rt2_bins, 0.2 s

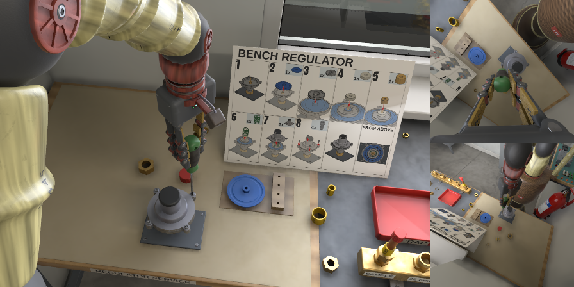R 482 -98 258, 0 0 -100, -69 72 0, 30. Camera -37 -179 950, 61 4 -79, 7 -100 1

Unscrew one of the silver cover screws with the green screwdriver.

0 128 128 128 128 129 219 214
